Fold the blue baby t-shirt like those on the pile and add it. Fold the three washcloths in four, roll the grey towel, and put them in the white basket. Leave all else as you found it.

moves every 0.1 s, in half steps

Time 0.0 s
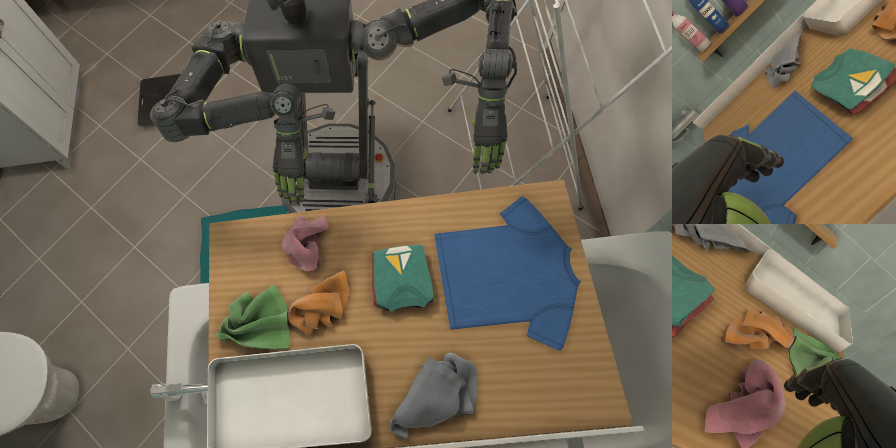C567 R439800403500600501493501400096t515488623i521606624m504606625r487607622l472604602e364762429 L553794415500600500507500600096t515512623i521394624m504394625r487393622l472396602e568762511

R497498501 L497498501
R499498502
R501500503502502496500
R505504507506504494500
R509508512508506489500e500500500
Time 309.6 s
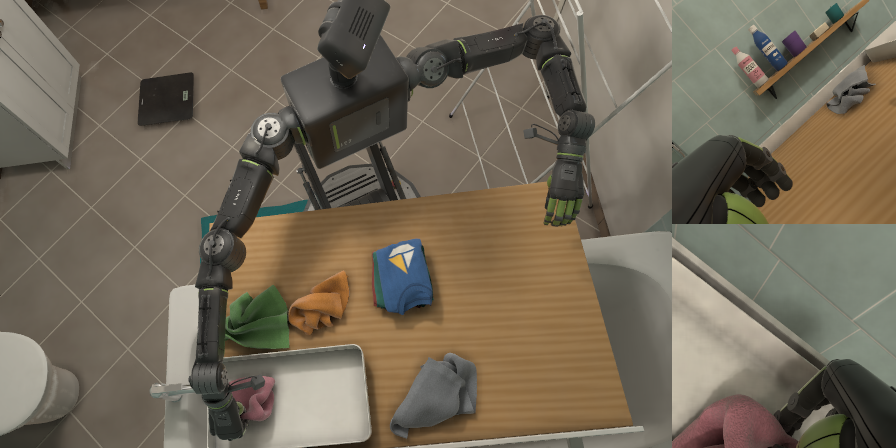C567 R400837256499599512508512401005t515533625i522552626m509553627r487548622l472549609e395785350 L596813377490590458519544588045t515483624i521423625m504423625r488423622l473421610e599787492

R501512482487500500500
R500506491491500500500
R501500498
hold
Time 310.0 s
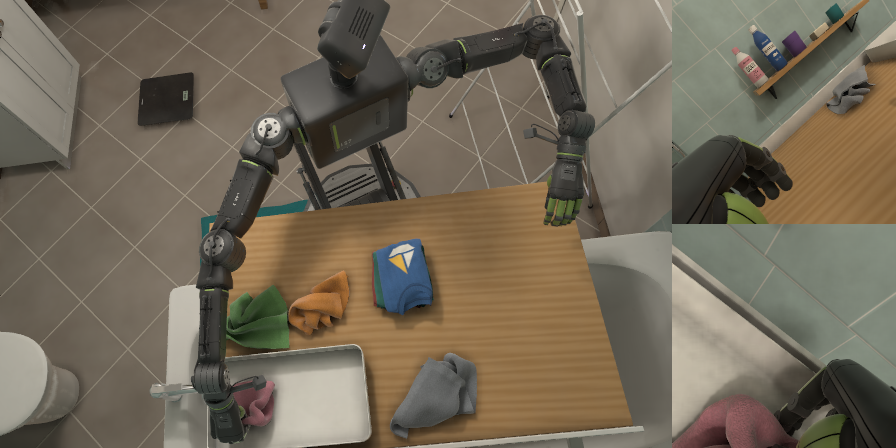C567 R400839254499600507508507401005t515533625i522552626m509553627r487548622l472549609e395787350 L596813377490590457519544588045t515483624i521423625m504423625r488423622l473421610e599787492

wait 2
Rt505542480i496476488
Rt503532487i497485493m496493495r500505501l499505501
Rt501509496i499503498m496505498r500510500l499513501
Rt500493499i500514499m497514499r500519500l500519500
Rt502489500i503513499m498513499r501516499
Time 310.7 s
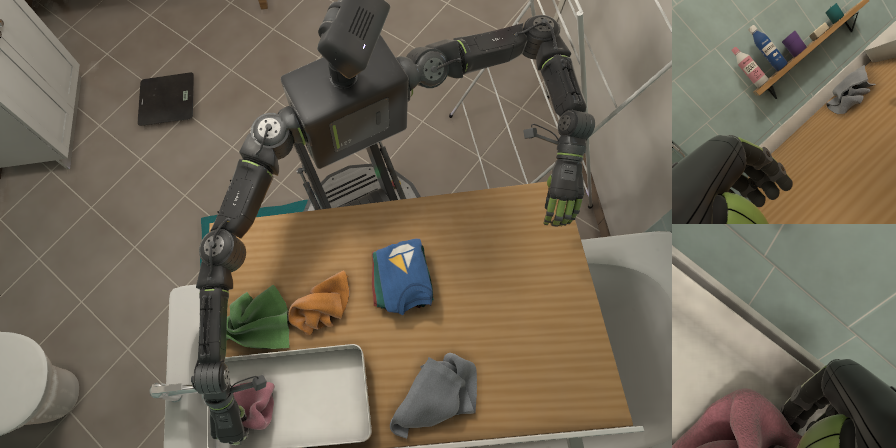C567 R400839254499600507508507401011t514534624i520559626m505560626r487558622l471561610e395787350 L596813377490590457519544588045t515483624i521423625m504423625r488423622l473421610e599787492

Rt502488501i502513499m498513499r501511499l501506499
Rt501493500i501507499m499506499r500505500l501505499
Rt500499500i500502500m500501500
hold
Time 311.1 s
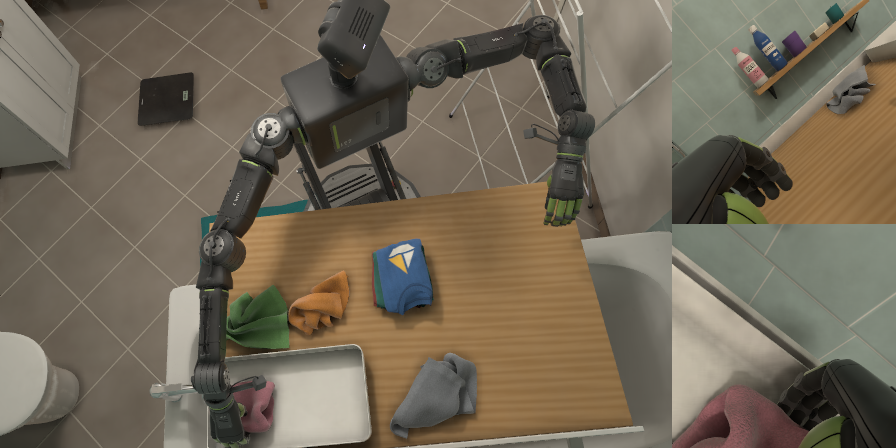C567 R400839254499600507508507401033t516523624i522571625m504571625r488569622l472570609e395787350 L596813377490590457519544588045t515483624i521423625m504423625r488423622l473421610e599787492

Rt500504500i499501501m500501501r500498500l500499500
Rt500512498i499497500m500499500r500497500l500497500
Rt501519495i499492498m500496498r500497500
Rt501513497i500493499m500496499r500497500l500497500
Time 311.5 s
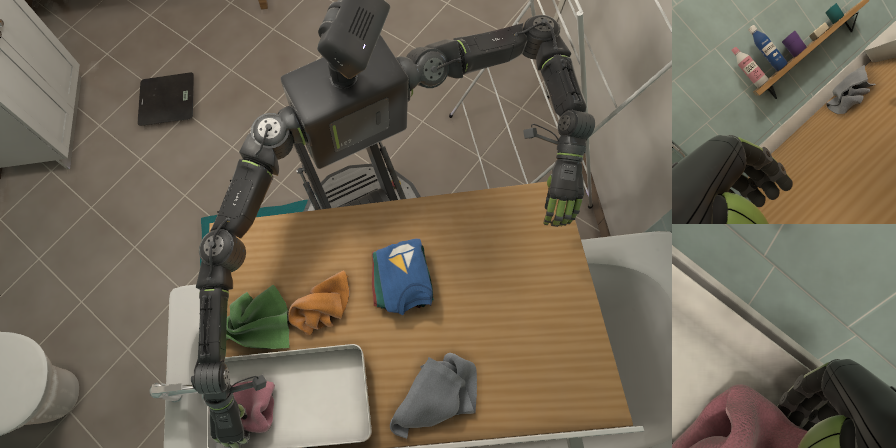C567 R400839254499600507508507401019t516534622i521568625m504569625r487567622l473569609e395787350 L596813377490590457519544588045t515483624i521423625m504423625r488423622l473421610e599787492

R499494502t500504499i500497499r500497500
R499490502t500497502i500501501l500498500
R501488503t500496501r500498500l500498500
R501488503t500496501l500498500
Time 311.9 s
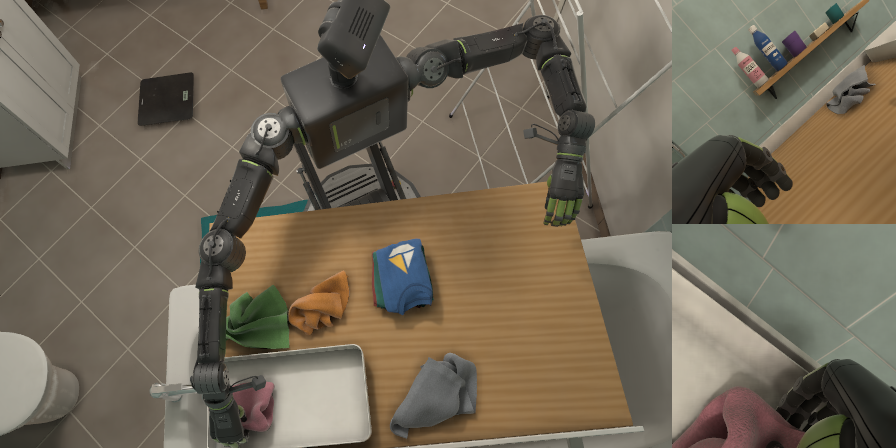C567 R400838254499600507508507401016t516536623i521566625m504567624r487564622l472567609e394786350 L596813377490590458519544588045t515483624i521423625m504423625r488423622l473421610e599787492

R499488502t499497501r500498500l500498500
R499488502t499497501
Ri500501500m500500501
Rt500492501i500503500m500503501r500507500l500507500
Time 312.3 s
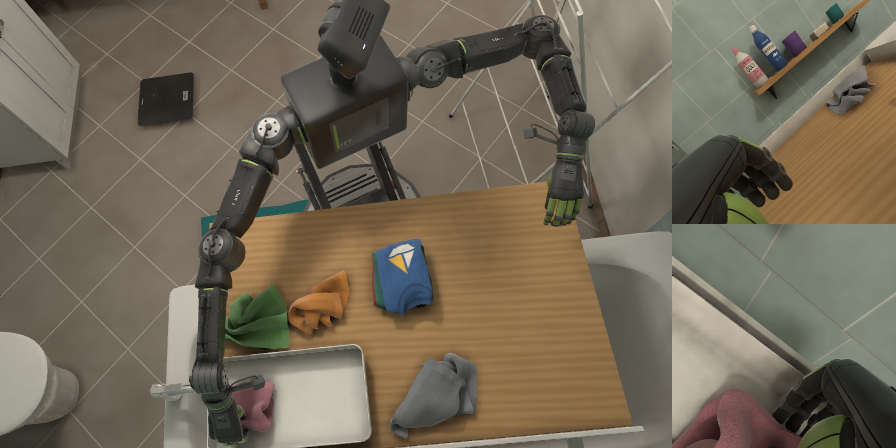C567 R400836254499600507508507401020t515532624i521566625m504567625r487562622l472565609e395785350 L596813377490590458519544588045t515483624i521423625m504423625r488423622l473421610e599787492

Rt500492501
Rm500502500
hold
hold
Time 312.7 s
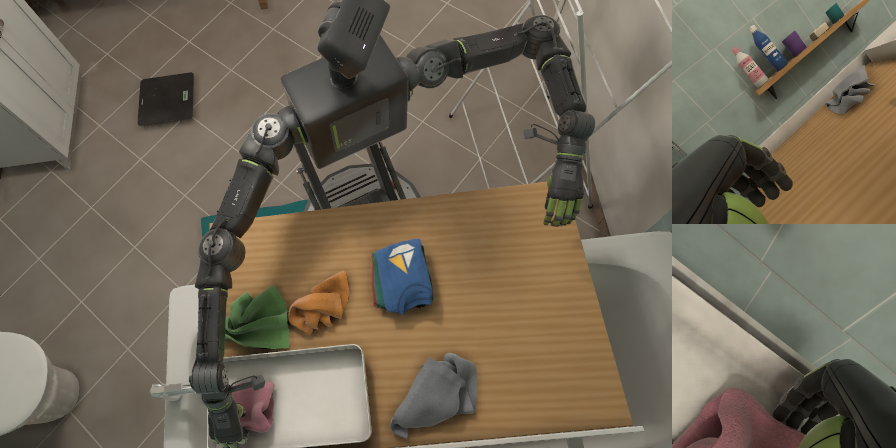C567 R400836254499600507508507401030t515525624i521569625m504569625r487569622l472571609e395785350 L596813377490590458519544588045t515483624i521423625m504423625r488423622l473421610e599787492

R499472506e489482503
R500448509498500499500
R500442513
R499448518498500499500
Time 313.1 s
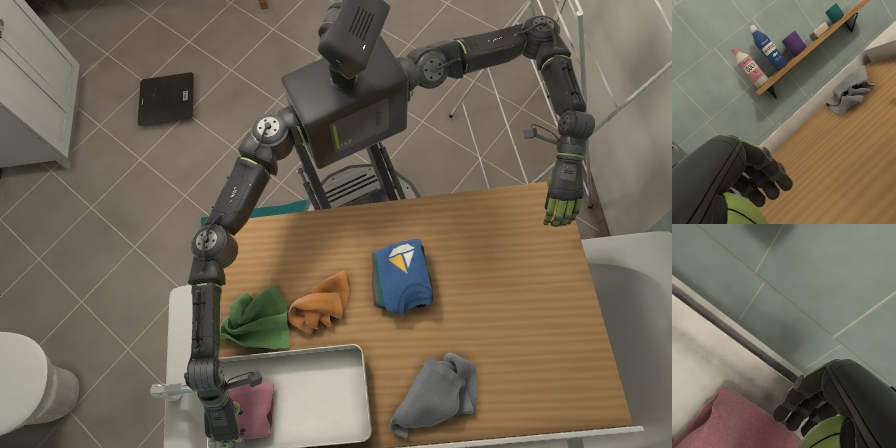C567 R400828255500600506508506401030t515525625i521569625m504569625r487570622l472572609e390781352 L596813377490590458519544588045t515483624i521423625m504423625r488423622l473421610e599787492

R499454522500500500500
R501458528504500500500
R503464533506500501500
R504466539506500501500
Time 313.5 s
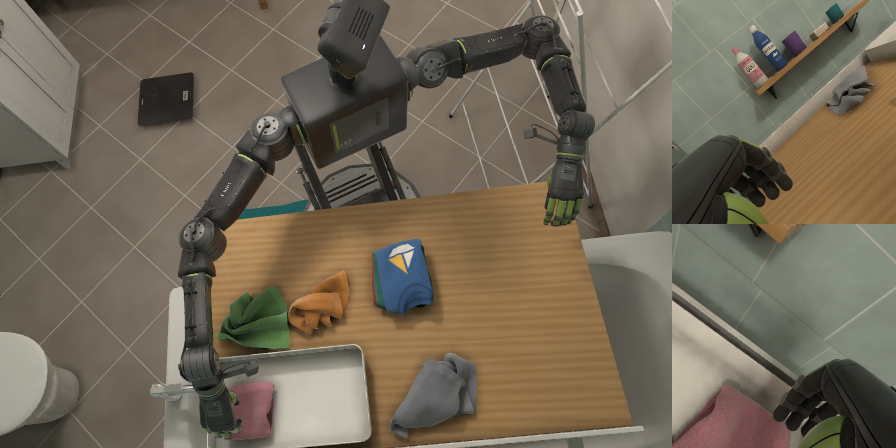C567 R400820260499600507508507401030t515524625i521569625m504569625r487570622l472572609e384778355 L596813377490590458520544588045t515483624i521423625m504423625r488423622l473421610e599787492

R503468540506500501500
R502470538505500498500
R501482523
R500492509503500499500
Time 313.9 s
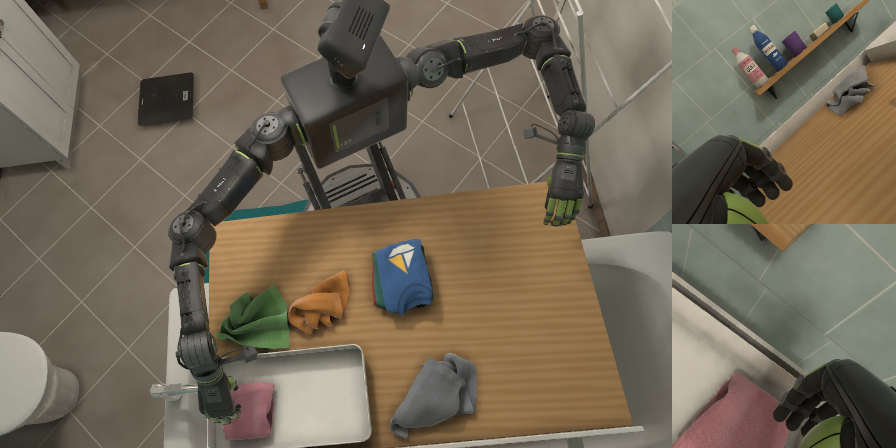C567 R401813268499599511508511401030t515524625i521569625m504569625r487570622l472572609e379776358 L596813377490590457520544588045t515483624i521423625m504423625r488423622l473421610e599787492

hold
hold
R501492512497494501500 L466494491500508500500t500495500i500505500m500504500r500504500l500503500
R501484523494488499500 L433488477501516498500
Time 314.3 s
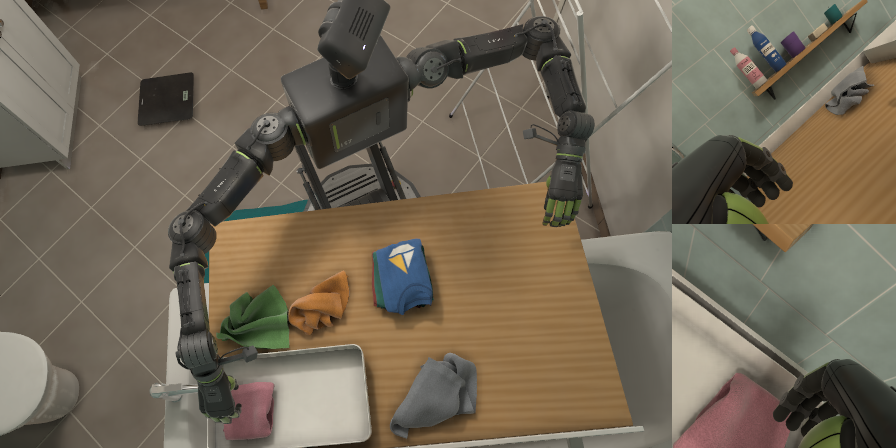C567 R401813269499599511510511401030t515524625i521569625m504569625r487570622l472572609e378776359 L593813376489590458521543587044t515482624i521424625m504424625r488424622l473421610e599788491

R500482525494486499500 L419486472501518498500t500499500i500501500m500501500l500504500e508526456
R500482525494486499500 L419488472503518499500t500491499i500504499m500502500e507522449
R502482526494488499500 L419490472503518499500t499500500i500501500m500499500
R504482527495488497500 L419490472503518499500t500491498i500506499m500502499
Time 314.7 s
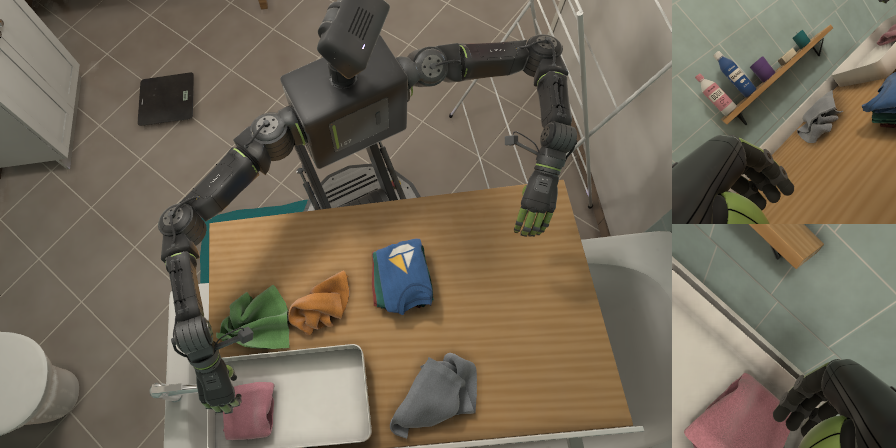C567 R401809274499600506520506402030t515524625i521569625m504569625r487570622l472572609e371777364 L575811369485591461534541584033t515476624i521429625m504426625r488427622l473425610e601794480

R504482527495486497500 L422488472503518499500t500503500i500499500m500501500
R502482526494486499500 L421488473501518498500
R504482527494488499500 L419490472500518500500t500505501
R505484528494488499500 L418492474502518501500
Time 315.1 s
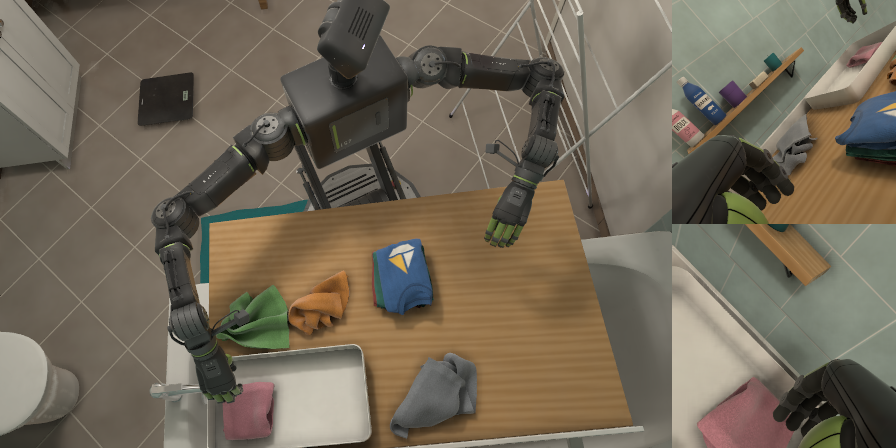C567 R402806279500600501530501404030t515524625i521569625m504569625r487570622l472572609e366777369 L558809363480592465546540580035t515478624i521428625m504427625r488427622l473425610e600799465

R504486527495484497500 L417496473503520499500
R505486528495482497500 L414496474501522498500
R507488529495480497500 L412498473501522498500
R506490531496480498500 L411500475501520498500
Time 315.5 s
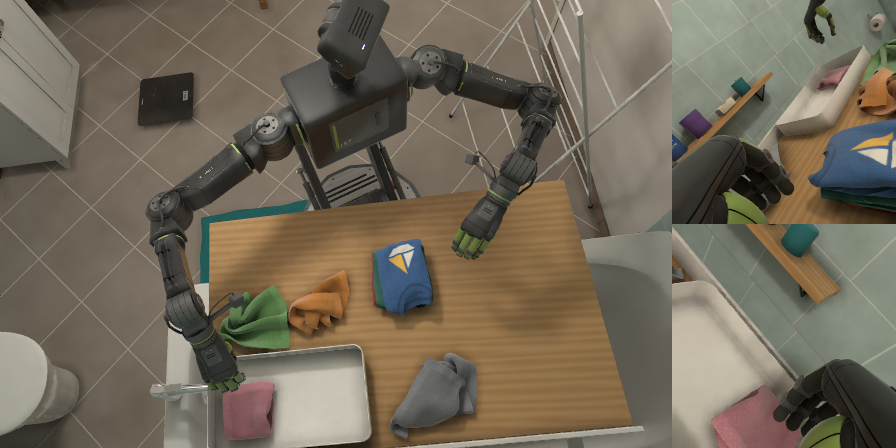C567 R403803284501600497542497409030t515524625i521569625m504569625r487570622l472572609e362778373 L538808356476593471559538572036t515479624i521428625m504427625r488427622l473425610e596802448

R506490531497480496500 L410502474501520498500e471502423
R509488530497480496500 L410500474501522498500
R507490529495482497500 L411500475501522498500
R508490532495482497500 L411502475500522500500
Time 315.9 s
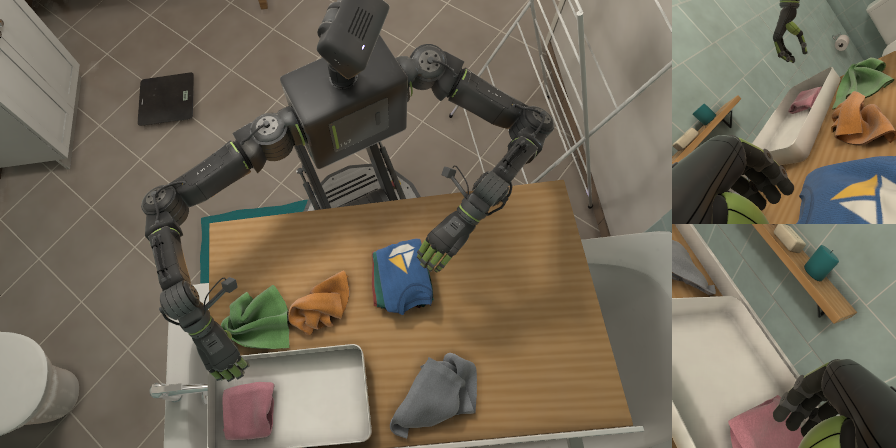C567 R405802290504600495554494416030t515524625i521569625m504569625r487570622l472572609e359778378 L521809351474593476569536563036t515479624i521428625m504427625r488427622l473425610e589803431

R508490532495480497500 L411502475500522500500
R509490530496480498500 L411502475501520498500
R507490529496480498500 L415504477501520498500
R507492529496480495500 L420506480501520498500
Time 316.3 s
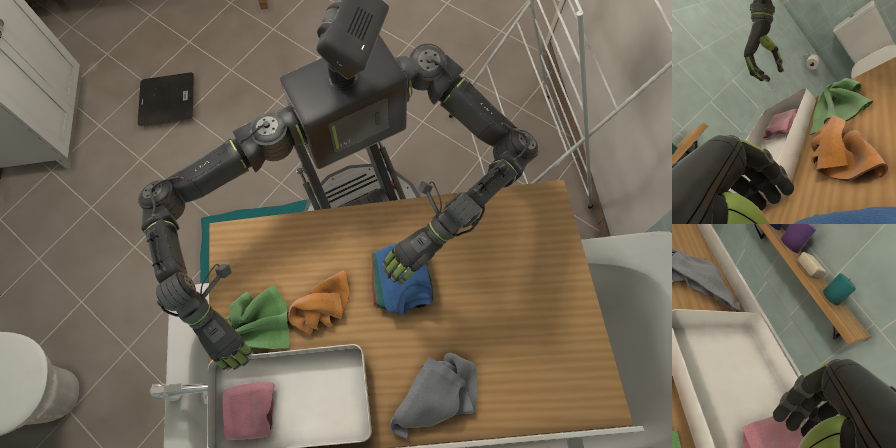C567 R406800296507599492567489426030t515524625i521569625m504569625r487570622l472572609e356779382 L498811344471594482580534550036t515479624i521428625m504427625r488427622l473425610e577803415

R507494529496482495500 L425508482500516500500
R510494528497484496500 L431514485500512500500
R510494528497484496500 L437516486498510499500
R511496526497484496500 L441518487498510499500e455498469
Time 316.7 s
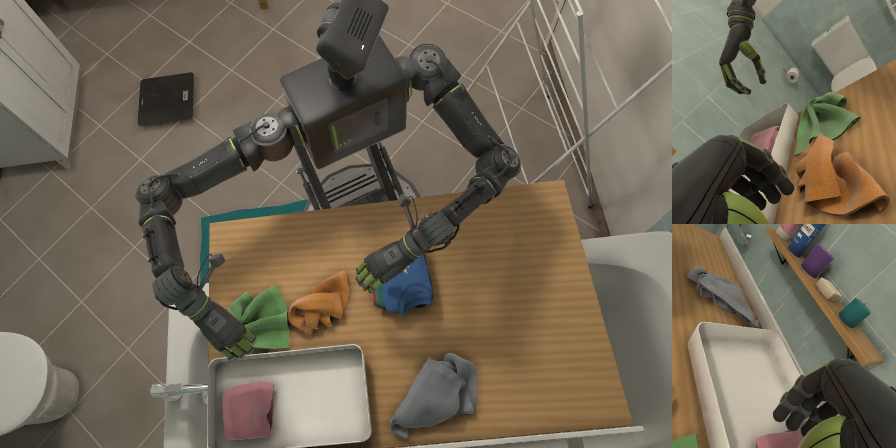C567 R408800302511599491575485436030t515524625i521569625m504569625r487570622l472572609e354779385 L482814340471595486585533541036t515479624i521428625m504427625r488427622l473425610e565804406

R509496525497484496500 L444520490500508500500
R509498525496484495500 L446520491500508500500
R510498524496484495500 L448522490498510499500
R510498524497484496500 L453526490498510499500
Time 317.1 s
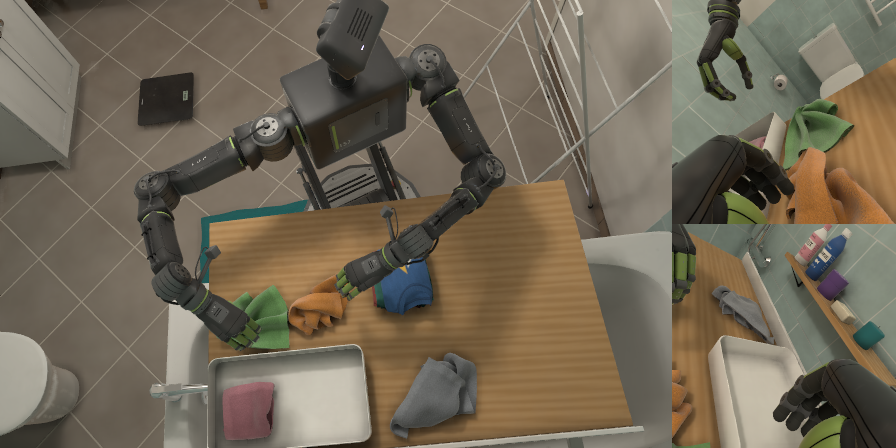C567 R410800307516598489582481446030t515524625i521569625m504569625r487570622l472572609e352779388 L470819337470595488588532535036t515479624i521428625m504427625r488427622l473425610e555804401

R509498521499488497500 L458532493
R510498519499492497500 L464536494
R513498518499494497500 L469540495500500500500e476504494
R512498516498494499500 L475538496e483496493
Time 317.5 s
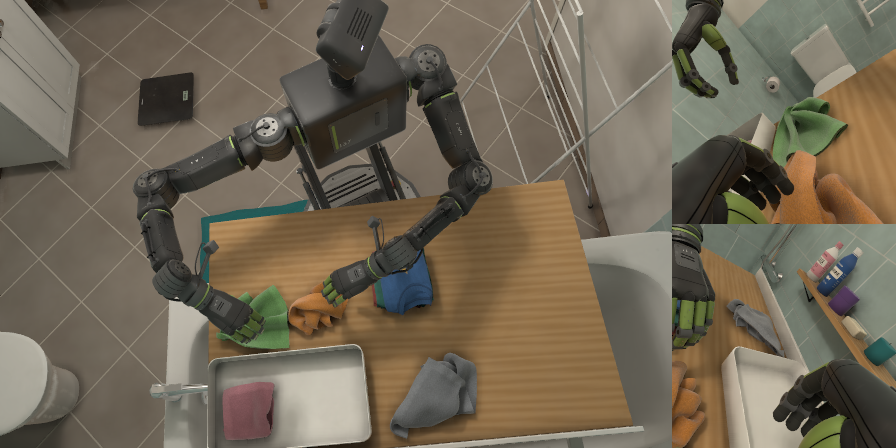C567 R412800310519598490585479452030t515524625i521569625m504569625r487570622l472572609e351779390 L462826335470595489589532533036t515479624i521428625m504427625r488427622l473425610e548807399

R506496510 L488522498e489496494
hold
L501498503
hold
hold
